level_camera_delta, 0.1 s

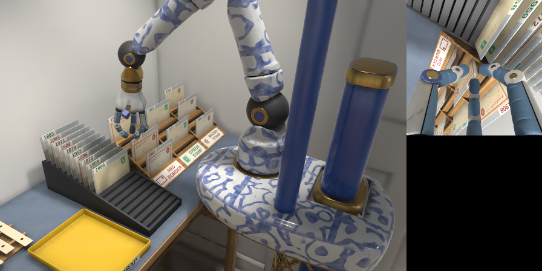R -207 499 933, -9 99 7, -86 -11 49, 18, tips 0 -18 146, 15 9 147, -15 9 147. Base. Camera 704, 2 47 88, 100 -3 0

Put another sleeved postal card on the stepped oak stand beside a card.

R463505464497500498501t500500500i500499500m500499500 B500500500
